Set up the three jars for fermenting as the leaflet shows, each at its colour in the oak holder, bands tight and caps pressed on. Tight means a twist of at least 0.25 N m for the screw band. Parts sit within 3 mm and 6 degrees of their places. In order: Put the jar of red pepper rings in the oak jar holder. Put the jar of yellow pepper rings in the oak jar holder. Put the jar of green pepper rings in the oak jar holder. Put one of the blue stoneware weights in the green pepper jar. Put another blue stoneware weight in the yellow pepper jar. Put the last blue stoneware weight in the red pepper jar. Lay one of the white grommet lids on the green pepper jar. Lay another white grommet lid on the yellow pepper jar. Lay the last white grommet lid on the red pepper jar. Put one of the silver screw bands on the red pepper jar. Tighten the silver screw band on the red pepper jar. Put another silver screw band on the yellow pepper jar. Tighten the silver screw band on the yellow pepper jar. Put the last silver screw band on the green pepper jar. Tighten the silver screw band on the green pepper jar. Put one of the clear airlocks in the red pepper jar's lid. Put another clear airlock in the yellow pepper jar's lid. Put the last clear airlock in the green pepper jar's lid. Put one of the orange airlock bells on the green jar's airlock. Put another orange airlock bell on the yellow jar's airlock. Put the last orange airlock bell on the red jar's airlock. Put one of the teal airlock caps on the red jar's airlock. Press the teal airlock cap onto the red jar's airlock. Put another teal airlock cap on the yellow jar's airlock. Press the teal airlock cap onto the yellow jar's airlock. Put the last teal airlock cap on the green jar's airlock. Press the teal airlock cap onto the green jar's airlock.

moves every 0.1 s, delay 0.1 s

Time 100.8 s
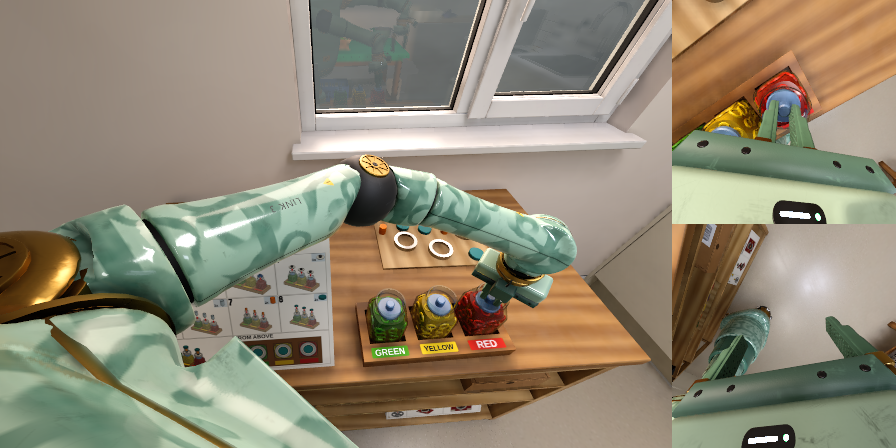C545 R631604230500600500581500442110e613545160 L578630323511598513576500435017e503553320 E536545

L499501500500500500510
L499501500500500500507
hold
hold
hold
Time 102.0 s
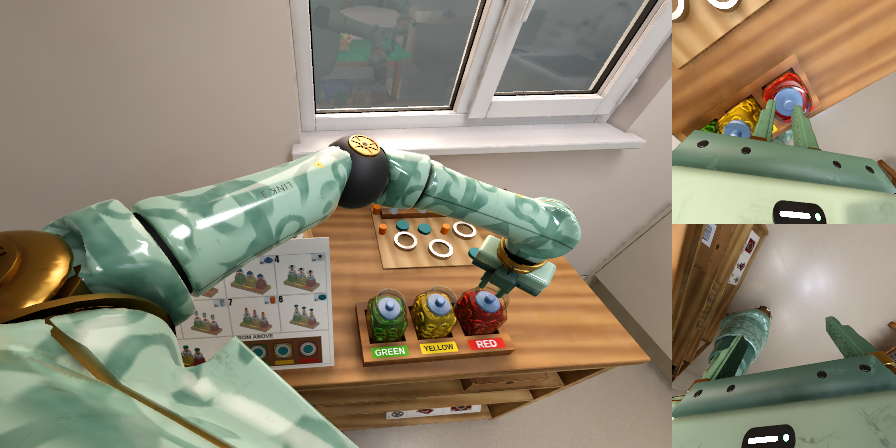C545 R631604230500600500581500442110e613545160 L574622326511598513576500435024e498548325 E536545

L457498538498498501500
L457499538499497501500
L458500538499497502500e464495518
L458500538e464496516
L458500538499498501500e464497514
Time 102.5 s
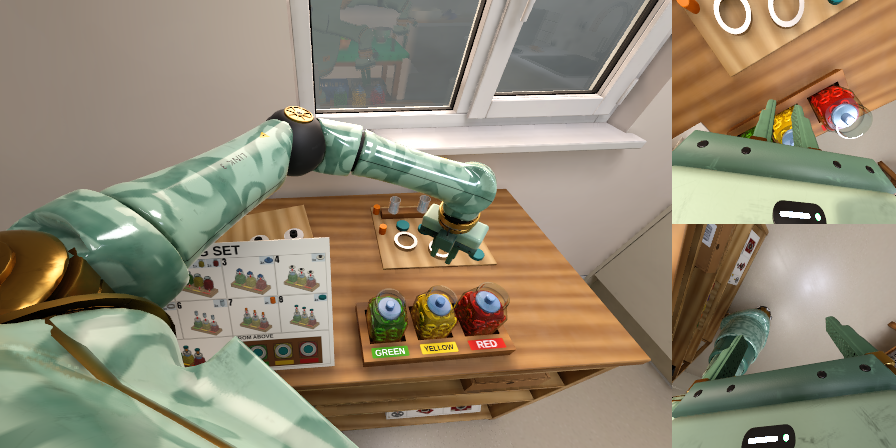C545 R631604230500600500581500442110e613545160 L553621346509599511579500439024e478545339 E536545

L457500537499498501500
L457499537499498501500
L456500535499498502500
L455501534499497501500
L454502531499497501500
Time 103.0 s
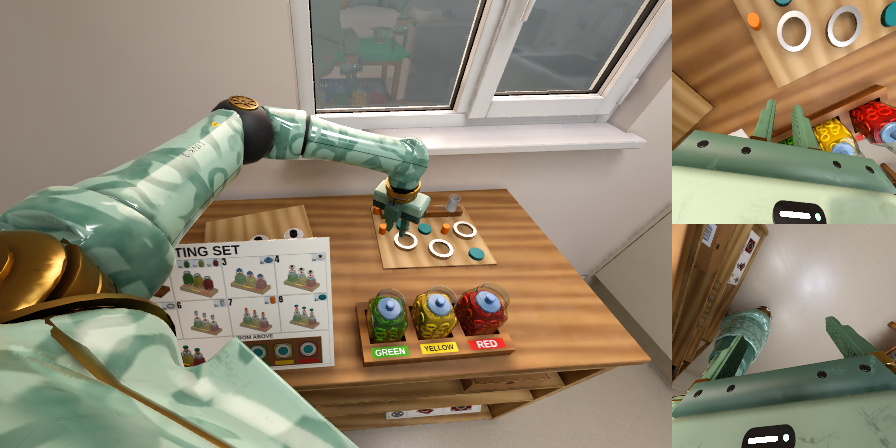C545 R631604230500600500581500442110e613545160 L530620366507599510581500441024e458544344 E536545

L451504527499498501500
L449505523499498501500
L448505520499498501500
L447506516499498501500
L446508511499498501500e463498494
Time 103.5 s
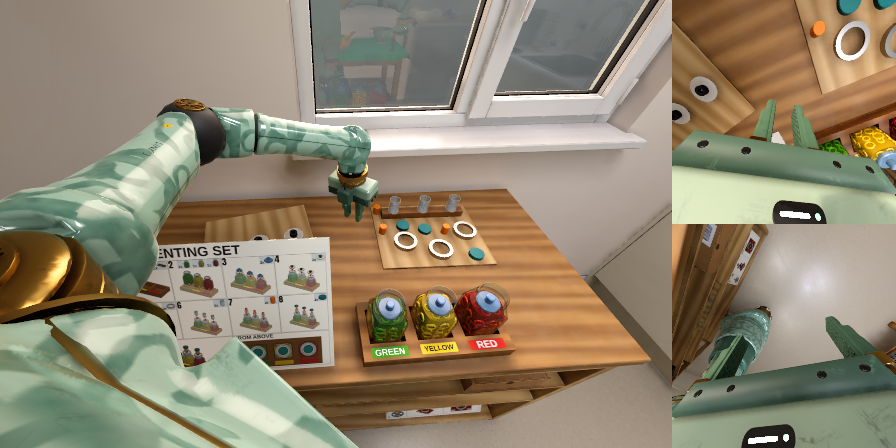C545 R631604230500600500581500442110e613545159 L503622380505600508583500445024e438546345 E536545

L445509506499498501500
L445509503499497501500
L444511500498497502500
L445510499
L445511497499498501500
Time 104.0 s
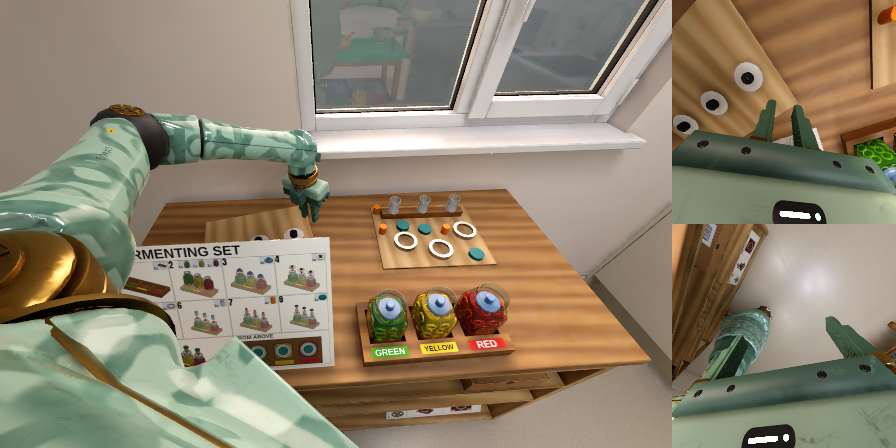C545 R631604230500600500581500442110e613545160 L474628384503600505586500448024e418546340 E536545

L445511496499498501500
L445511496498498501500
L445511497498498501500
L445511497499497501500
L444511497499497501500
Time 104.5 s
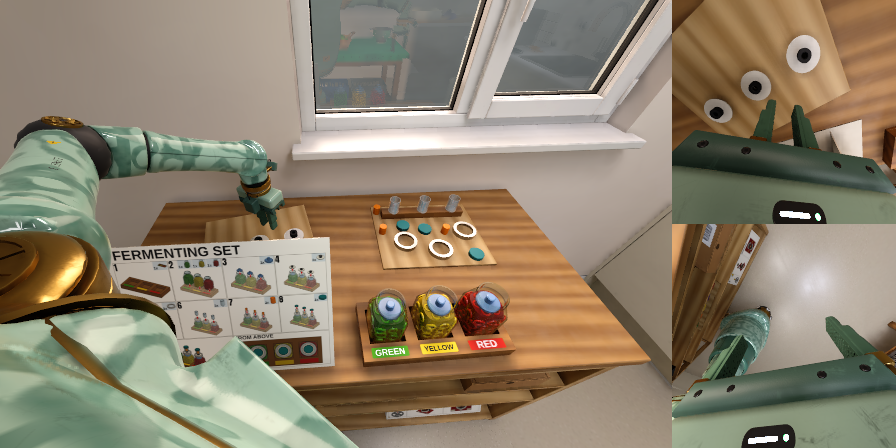C545 R631604230500600500581500442110e613545160 L445634382502600503587500451024e401546331 E536545

L445511497499498501500
L447511497499498501500
L453511497499498501500
L460512497
L472513498500499500500
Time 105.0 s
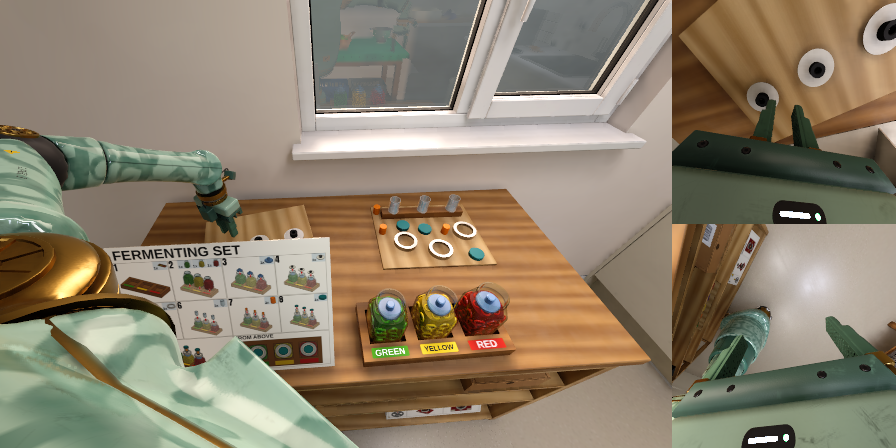C545 R631604230500600500581500442110e613545160 L416640380500600501589500455024e392546324 E536545

L483513499500499500500
L493509500
L498503500
hold
hold
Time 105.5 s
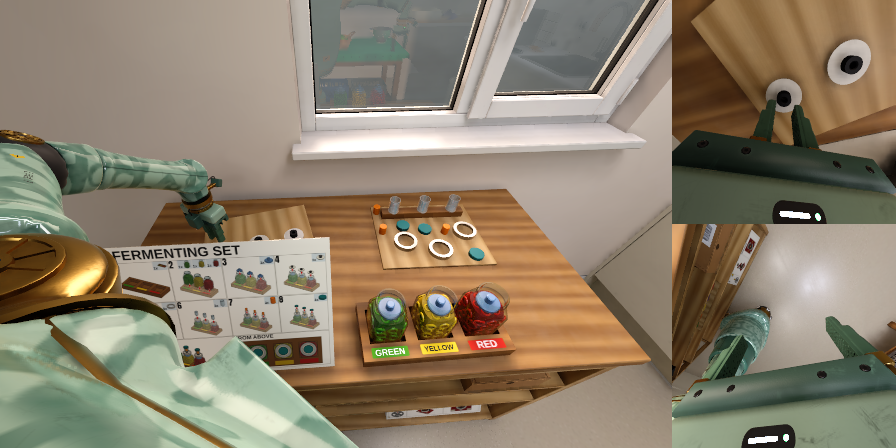C545 R631604230500600500581500442110e613545160 L408645380500600500590500456024e392547323 E536545

hold
hold
hold
L500500500500500500517
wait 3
L500504499
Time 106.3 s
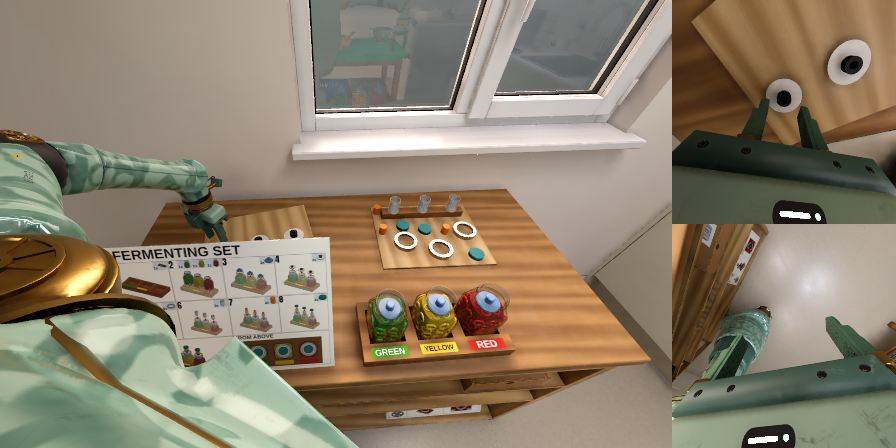C545 R631604230501600500581500442110e613545160 L408645380500600500590500456041e392547323 E536545

L500513498
L500519498
L500520499
L500516500
L500513500
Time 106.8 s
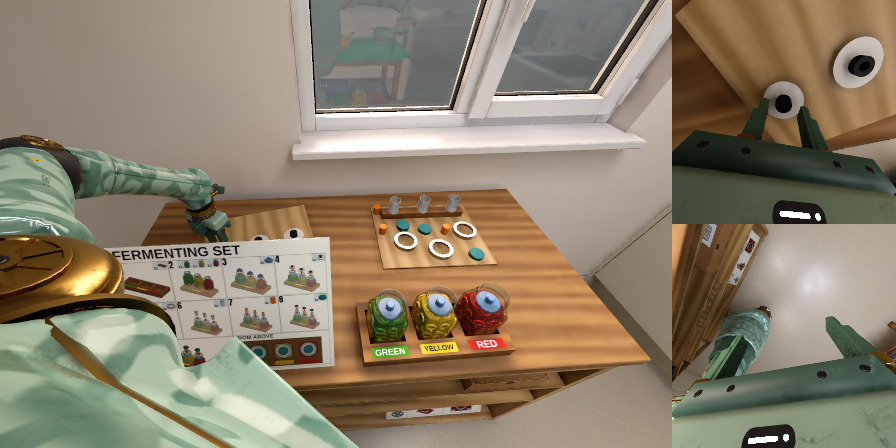C545 R631604230500600500581500442110e613545160 L408652379500600500590500456041e395550325 E536545

L499508500
hold
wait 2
L500500499
L500500499500500500471
hold
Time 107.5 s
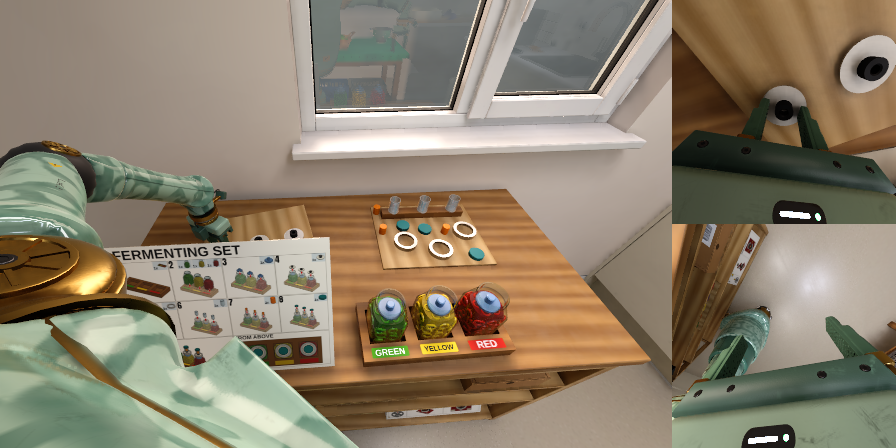C545 R631604230501600500581500442110e613545160 L408656379500600500590500456041e397552327 E536545

hold
hold
hold
hold
L508488500
L518476500
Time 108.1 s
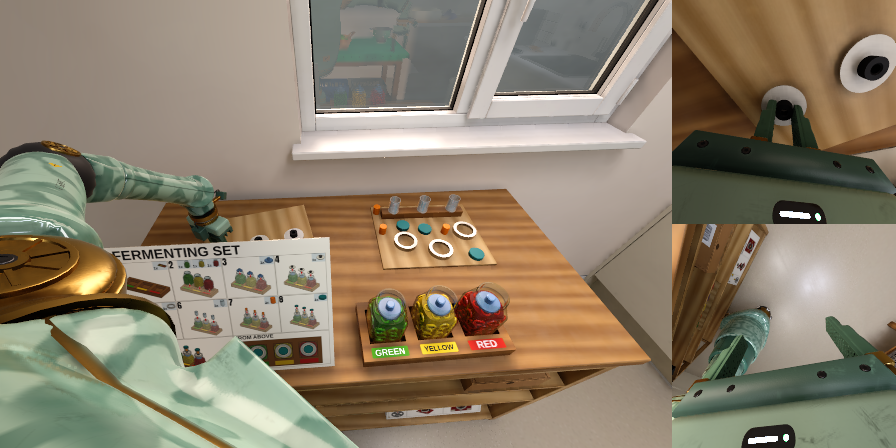C545 R631604230501600500581500442110e613545160 L408656379500600500590500456022e397552326 E536545

L532474499e498487501
L544479499
L551481499
L552482499
L552483499499500500500
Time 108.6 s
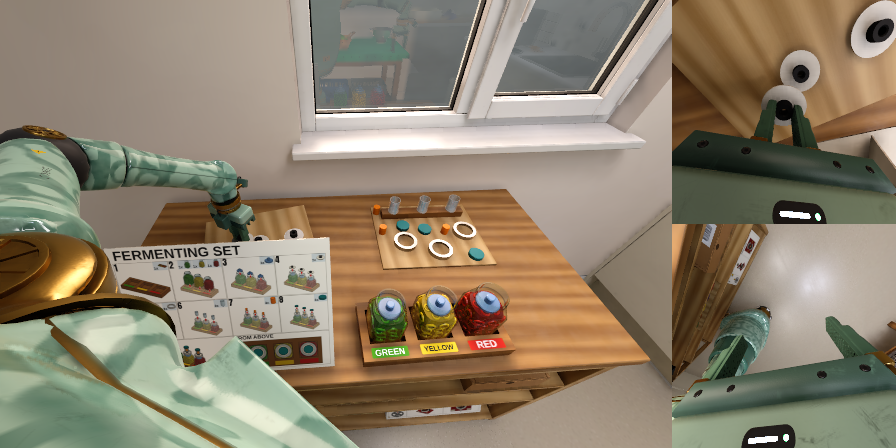C545 R631604230501600500581500442110e613545160 L428644379500600501590500456022e397547327 E536545

L552483499
L552483498
L551483498
L551482499
L552482499e531495517
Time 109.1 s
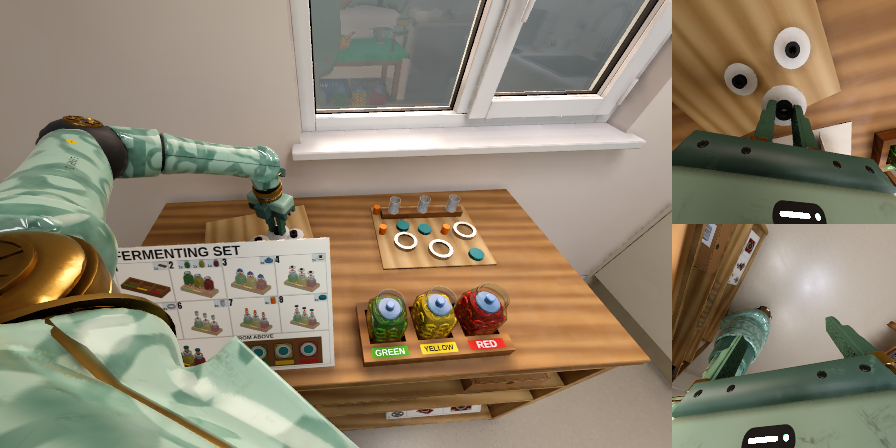C545 R631604230501600500581500442110e613545160 L456635379500600500590500456022e407547334 E536545

L552483499
L552483499
L551483498
L551482497
L551482495
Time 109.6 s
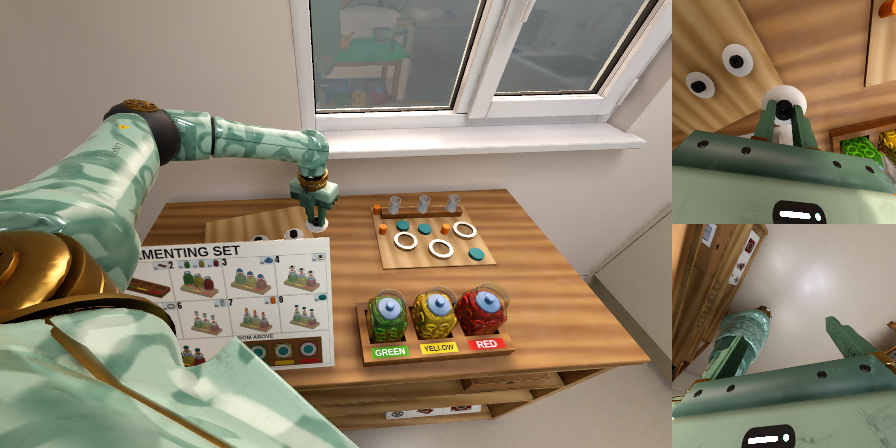C545 R631604230501600500581500442110e613545160 L484626378500600500590500456022e424545342 E536545

L551483492
L549484486500499500500
L546484479e534490503
L541486470e527488501
L535489462
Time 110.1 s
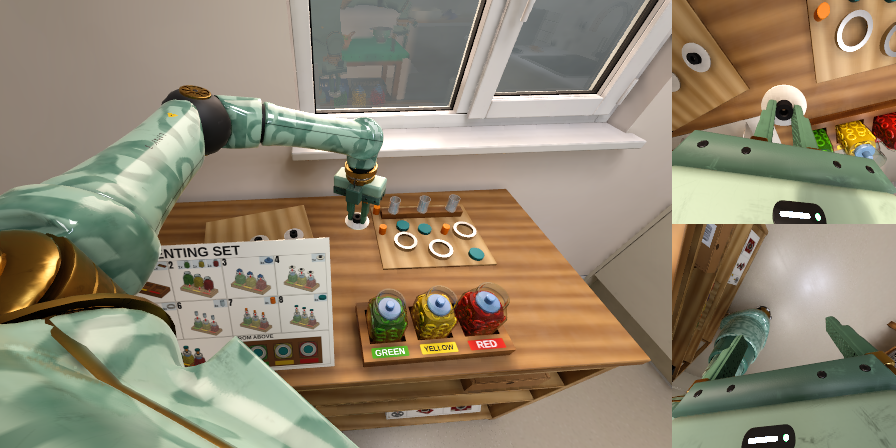C545 R631604230501600500581500442110e613545160 L510617371499600500590501457022e444541345 E536545

L526493454
L518495450
L511497447
L507498446
L504500446
